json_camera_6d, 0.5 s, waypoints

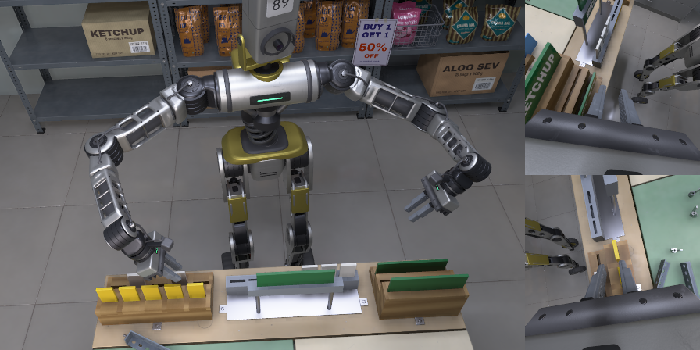R -227 256 1311, 52 56 64, 5 73 -68, 24. L 412 105 1375, -62 60 51, -15 -73 67, 24. Base. Camera 1322, -2 -68 -74
{"right": {"position": [-0.227, 0.256, 1.311], "rotation": [0.852, -0.382, -0.357, 0.046, 0.735, -0.677], "gripper": 0.024}, "left": {"position": [0.412, 0.105, 1.375], "rotation": [-0.772, -0.342, -0.536, -0.145, -0.726, 0.672], "gripper": 0.024}, "base": [0.000, 0.000, 0.000]}

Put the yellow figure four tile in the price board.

{"right": {"position": [-0.301, 0.295, 1.332], "rotation": [0.854, -0.375, -0.360, 0.039, 0.737, -0.674], "gripper": 0.024}, "left": {"position": [0.413, 0.105, 1.375], "rotation": [-0.773, -0.340, -0.535, -0.144, -0.727, 0.671], "gripper": 0.024}, "base": [-0.001, 0.000, 0.000]}
